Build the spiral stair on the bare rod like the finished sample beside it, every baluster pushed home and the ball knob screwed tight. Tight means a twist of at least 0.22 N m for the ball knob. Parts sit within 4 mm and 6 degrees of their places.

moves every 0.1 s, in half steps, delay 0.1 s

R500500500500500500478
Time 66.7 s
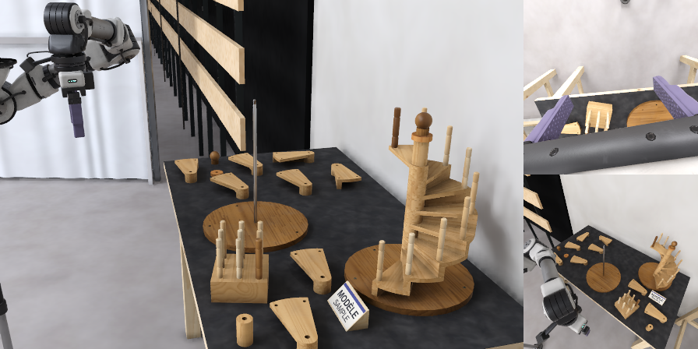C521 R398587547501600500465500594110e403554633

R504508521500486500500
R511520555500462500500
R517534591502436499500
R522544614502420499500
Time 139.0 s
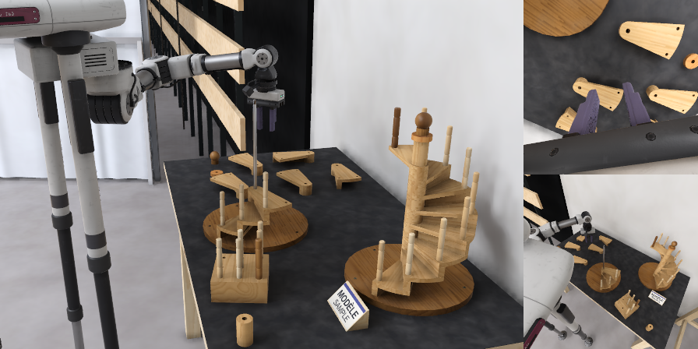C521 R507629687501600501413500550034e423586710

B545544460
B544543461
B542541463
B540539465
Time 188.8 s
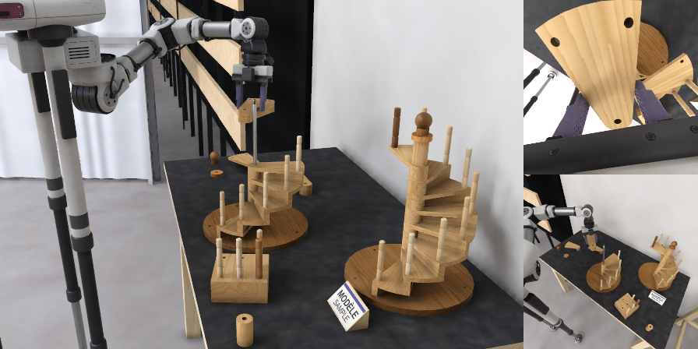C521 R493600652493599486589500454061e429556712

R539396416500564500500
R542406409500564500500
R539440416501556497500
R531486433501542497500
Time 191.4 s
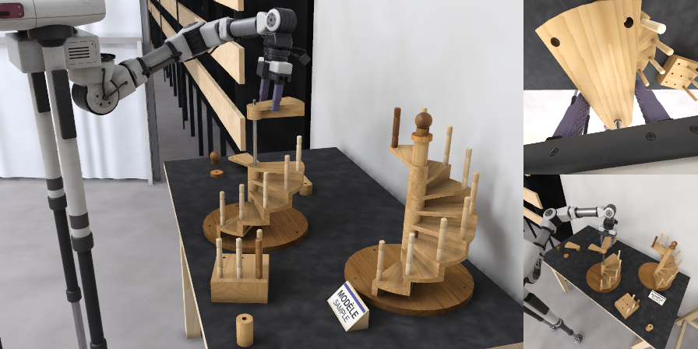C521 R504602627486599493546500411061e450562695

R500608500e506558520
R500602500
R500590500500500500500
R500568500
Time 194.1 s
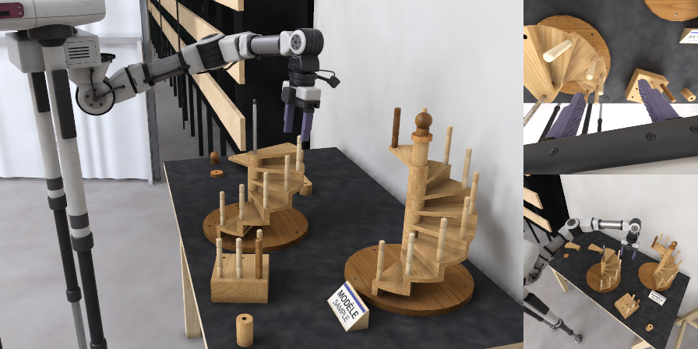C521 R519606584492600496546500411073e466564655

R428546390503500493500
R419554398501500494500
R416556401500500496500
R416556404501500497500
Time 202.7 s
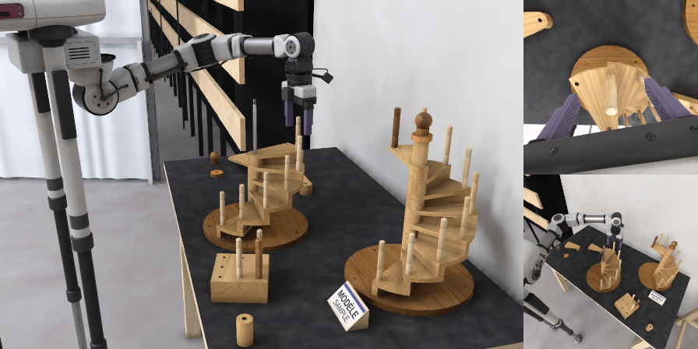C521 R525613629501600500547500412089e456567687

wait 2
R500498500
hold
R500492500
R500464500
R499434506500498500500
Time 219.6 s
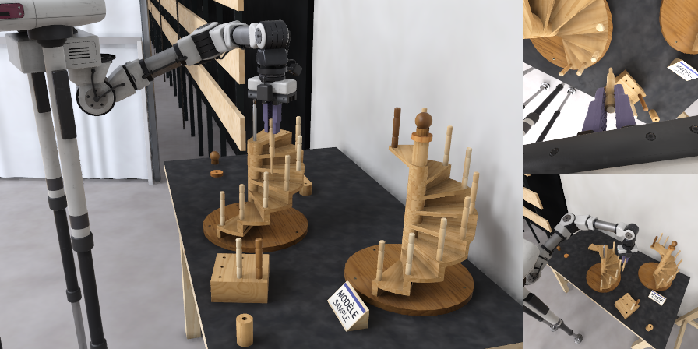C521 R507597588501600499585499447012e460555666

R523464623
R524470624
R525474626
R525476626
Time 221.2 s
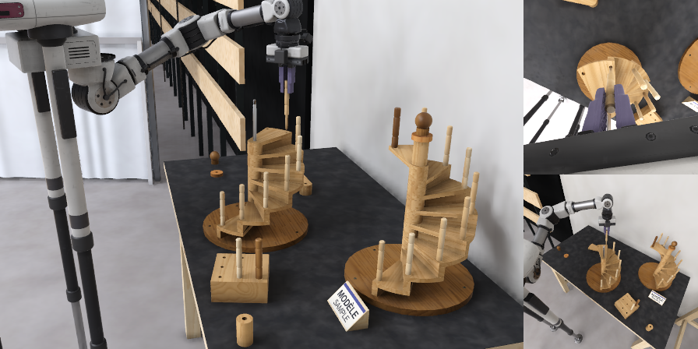C521 R517590644501600500585499447012e446555695

R500528500
R500538500e502524511
R500546500
R500542500
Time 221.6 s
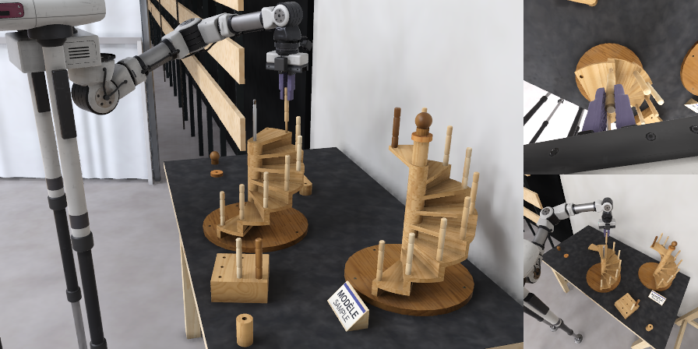C521 R517597644501600500585499447012e447559697

R500532500
R499524498
R500520500
hold
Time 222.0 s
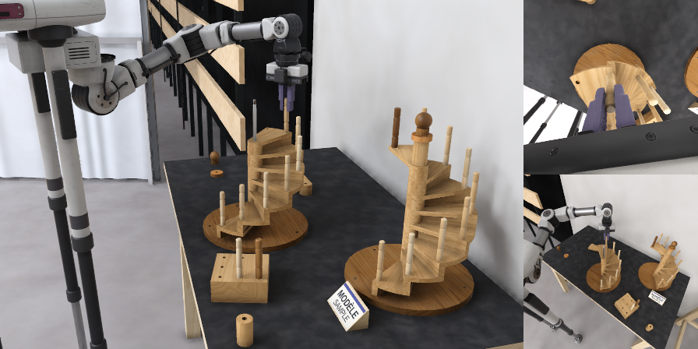C521 R517603644501600500585499447012e447561698

R500510500
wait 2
R500508500500500500540
R500508500500500500540
R502508499500500500540
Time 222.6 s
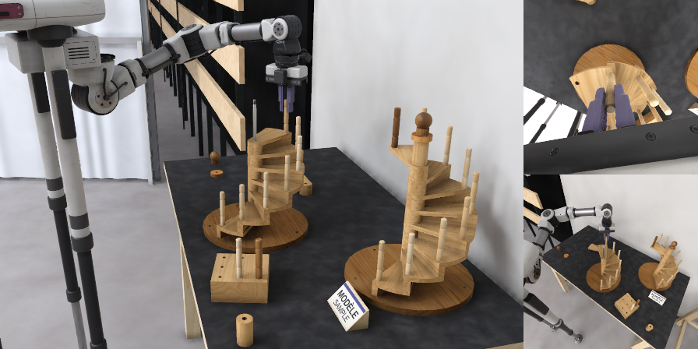C521 R517603644502600501585499447015e447562698

R503502501498500501540
R500498500500500500540
R498498501500500500538
R500500500
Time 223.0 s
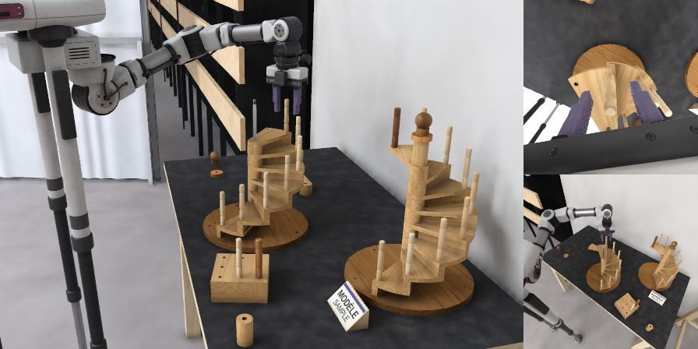C521 R517604644501600500585499447062e447562698

hold
hold
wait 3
R500498500
hold
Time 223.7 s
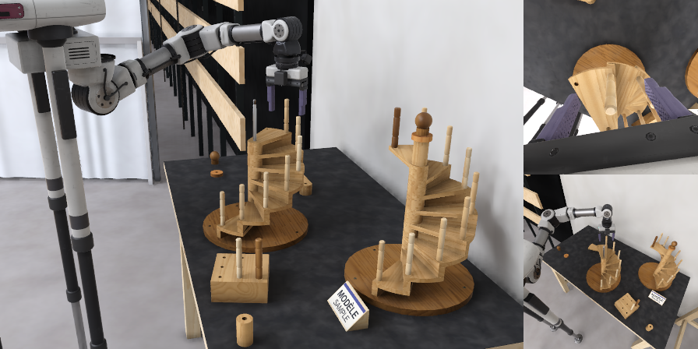C521 R517604644501600500585499447089e447562698

R500478500
R500446500
R503446517498492501500
R507488545497478502500
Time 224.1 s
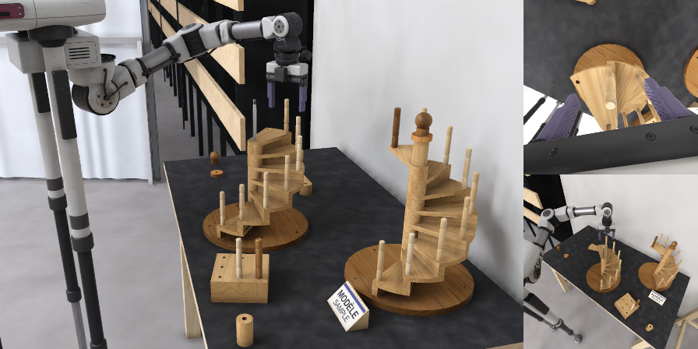C521 R517597644501600500585499447089e446558697

R514544574495464503500
R517582584495460503500
R517602584494458502500
R516606582494458502500
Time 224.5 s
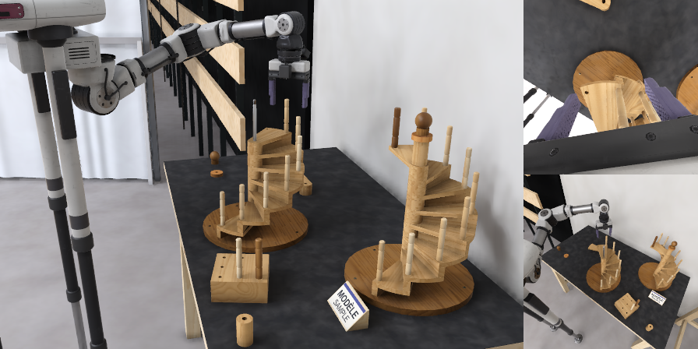C521 R520606658500600497595499469089e443565704

R516606585494458502500
R517606584493460500500
R517608584493458500500e481566533
R516606582493458500500
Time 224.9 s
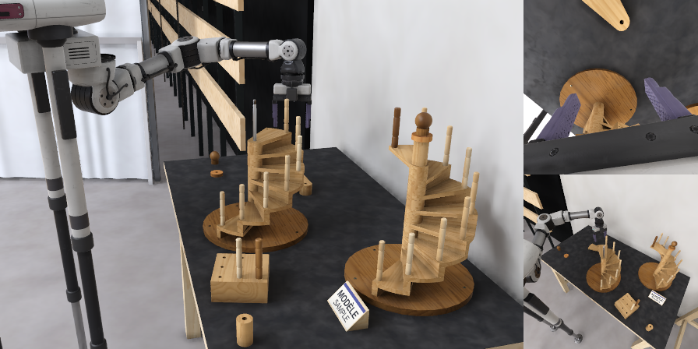C521 R524628674501600492600499497089e439577712

R517606584494458499500
R517606584494460499500
R518606581494460499500
R518606576496462498500
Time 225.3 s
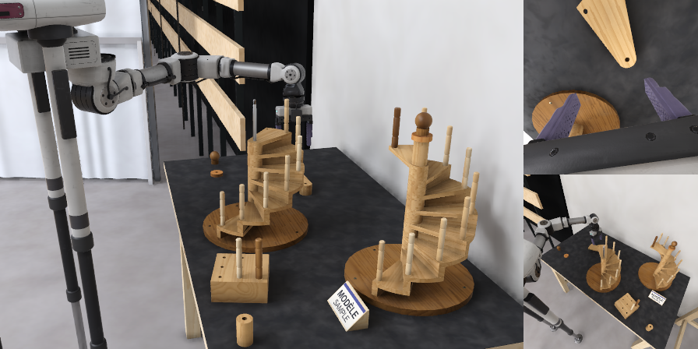C521 R527649691504599487597500526089e436589715

R514600560496470498500
R506586536498482497500
R504558514
R500528504502498499500
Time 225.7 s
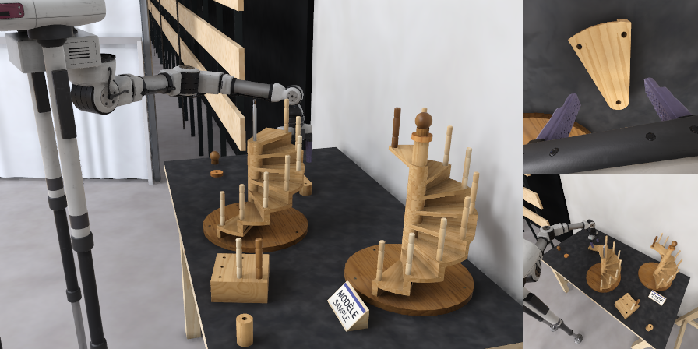C521 R530668702507599486590500543089e436598715

hold
R500500500
hold
R502502496
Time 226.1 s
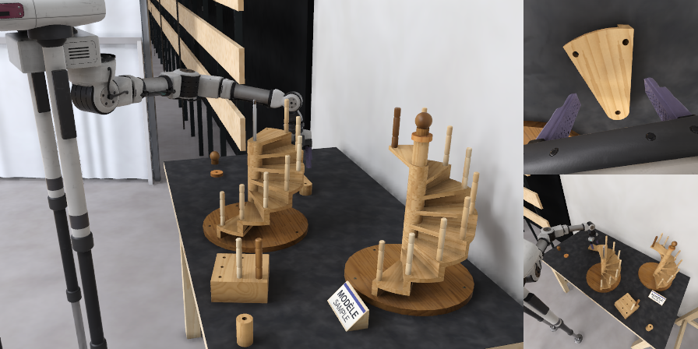C521 R530670702508599486590499543089e436599715

R509520480
R515538467
R513550468
R508546483
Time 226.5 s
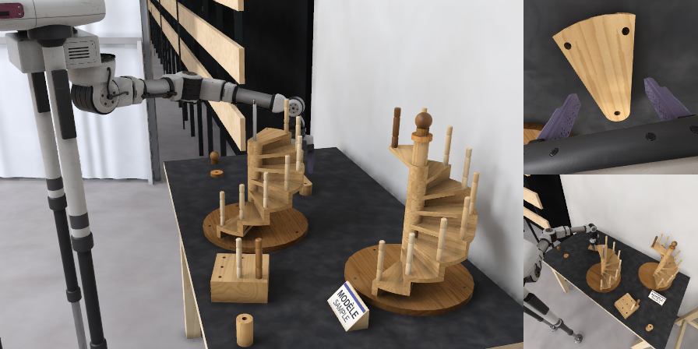C521 R532676697507599486590499543089e439602712

R502530492
hold
hold
R500500500
hold
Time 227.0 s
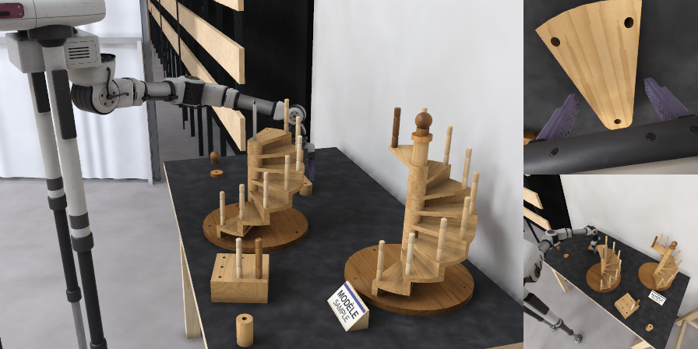C521 R532680696508599486590499543089e440604711

R500500500500500500460
R500500500500500500460
R500500500500500500460
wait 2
R500500500500500500460
R500500500500500500460
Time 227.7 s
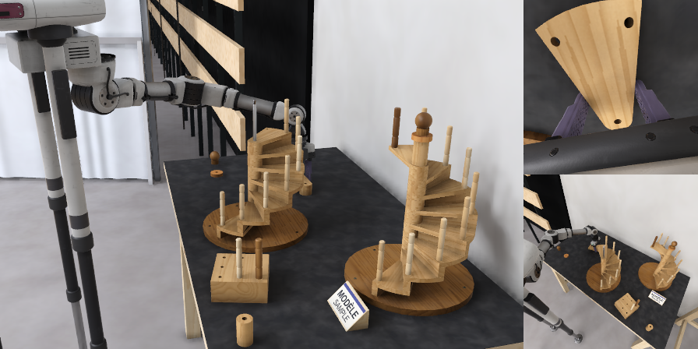C521 R532680696507599486590499543061e440604711

R500500500500500500490
R500480500500500500490
R499446498500502500490
R487408491500504500500
R468388480500508500500
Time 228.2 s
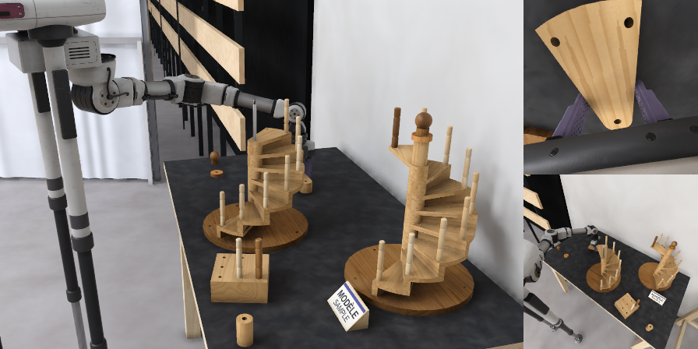C521 R532673696508599486591499542061e438599713

R455380470500512500500
R447380465498514501500
R445382462498514501500e458444527
R443384463498514501500
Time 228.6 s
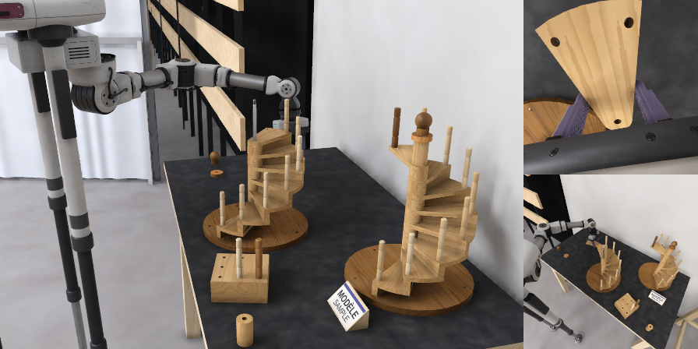C521 R523650690507599486594499535061e430586719

R443382463498516501500
R443382463499516503500
R445382459501516502500
R447384453500516500500
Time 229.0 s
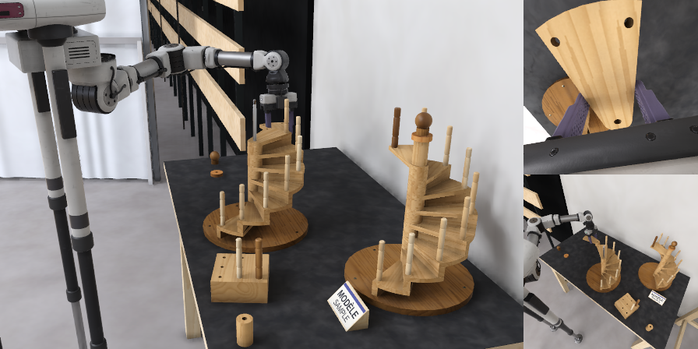C521 R512627683505599485597499526061e423574722

R450386447498516501500
R452390438498516501500
R458394427499516503500e504450481
R465400415500516500500e514452474
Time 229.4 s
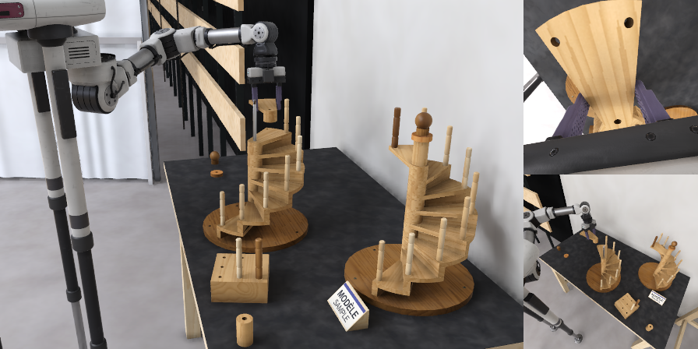C521 R502605671504599485599499515061e421563720

R472408404500516500500e527452464
R480418397500516500500e536454456
R487426390498516501500
R490430388498514501500
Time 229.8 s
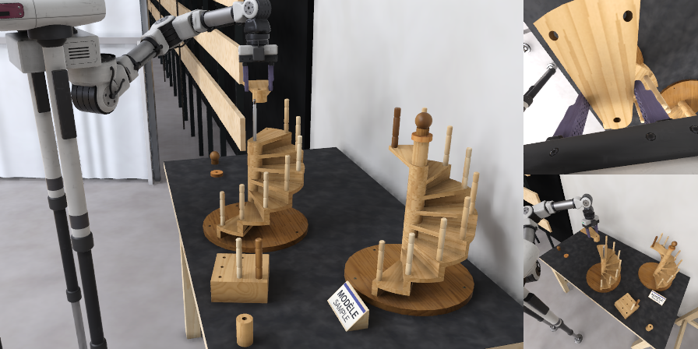C521 R496588652502599485600499504059e427554712

R492450401500512500500
R493480429500508500500
R498504459
R499510484498502501500
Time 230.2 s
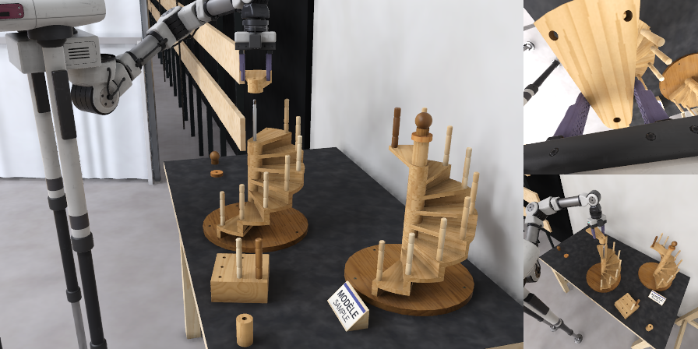C521 R495580635500599485600499497059e434549704

R500506496
hold
hold
hold
